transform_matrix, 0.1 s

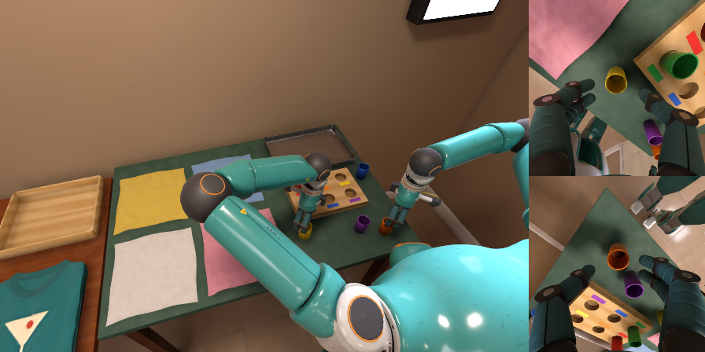R 330 -107 950, 0 -1 -100, -72 69 0, 61, tips 0 -40 145, 12 39 146, -12 39 146. L 389 159 951, 0 0 -100, 71 -70 0, 62, tips 0 40 146, 12 -38 147, -12 -39 147. Base. Camera -32 399 1685, 64 -16 -75, -26 -97 -1
right matrix: -0.691 -0.723 -0.003 0.330 -0.723 0.691 -0.008 -0.107 0.008 -0.003 -1.000 0.950; gripper: 0.061; thumb: 0.000 -0.040 0.145; index: 0.012 0.039 0.146; middle: -0.012 0.039 0.146
left matrix: 0.704 0.710 0.000 0.389 0.710 -0.704 0.000 0.159 0.000 0.000 -1.000 0.951; gripper: 0.062; thumb: 0.000 0.040 0.146; index: 0.012 -0.038 0.147; middle: -0.012 -0.039 0.147
base: 0.000 0.000 0.000

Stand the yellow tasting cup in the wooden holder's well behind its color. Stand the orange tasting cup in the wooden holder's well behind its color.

right matrix: -0.691 -0.722 0.001 0.330 -0.722 0.691 -0.009 -0.107 0.006 -0.007 -1.000 0.947; gripper: 0.062
left matrix: 0.704 0.710 0.000 0.389 0.710 -0.704 0.000 0.159 0.000 0.000 -1.000 0.948; index: 0.012 -0.039 0.147
